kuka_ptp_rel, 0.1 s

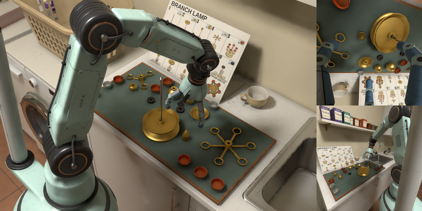R joints 21 9 111 17 56 -102, 404 -98 158, 5 19 -98, 30 93 20, 128, tips 0 -77 147, 61 35 147, -60 35 147. Torso joints 291. Base. Camera -315 -627 1014, 53 49 -69, 68 -73 0

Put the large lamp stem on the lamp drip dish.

PTP_REL {A1 -0.58, A2 1.45, A3 -4.22, A4 -1.23, A5 2.22, A6 2.61}
GRIP(109.1)
SET_thumb({thumb_x 0.0, thumb_y 4.1, thumb_z 0.0})
SET_index({index_x -3.2, index_y -1.8, index_z -0.1})
SET_middle({middle_x 3.7, middle_y -2.0, middle_z -0.1})
